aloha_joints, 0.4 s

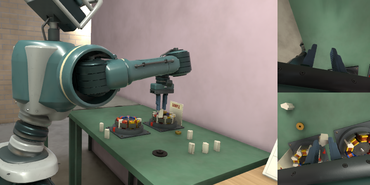R joints 100 14 -101 70 -79 85 -22, 542 -51 960, 1 -1 -100, -97 23 -1, 24. L joints 117 71 -119 108 -83 84 -89, 417 367 952, 0 0 -100, 84 -54 0, 35. Torso joints 366. Base. Camera -286 -784 1206, 67 73 -16, 74 -67 5
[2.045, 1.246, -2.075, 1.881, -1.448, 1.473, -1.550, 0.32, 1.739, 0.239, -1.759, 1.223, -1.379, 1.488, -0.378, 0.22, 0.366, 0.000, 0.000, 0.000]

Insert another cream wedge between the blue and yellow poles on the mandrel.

[2.045, 1.246, -2.075, 1.881, -1.447, 1.473, -1.550, 0.32, 1.728, 0.037, -1.734, 1.190, -1.375, 1.482, -0.247, 0.00, 0.366, 0.000, 0.000, 0.000]
